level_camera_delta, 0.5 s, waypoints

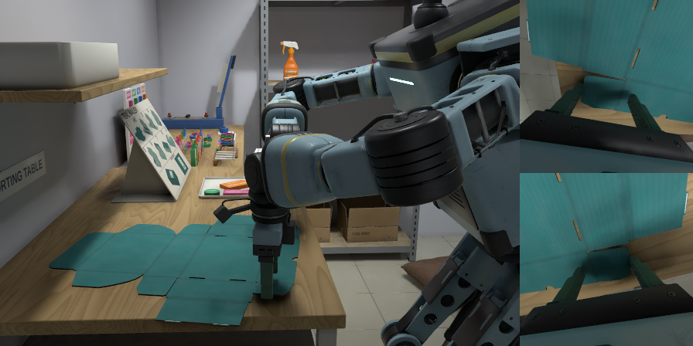R 55 412 1121, -1 100 -6, 13 6 99, 81. L 16 412 832, 0 100 5, 12 -5 99, 82. Base. Camera 439, 0 25 97, 100 1 0

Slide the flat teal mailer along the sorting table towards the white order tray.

R542499555498488500499 L574500563503488500498 B500500500
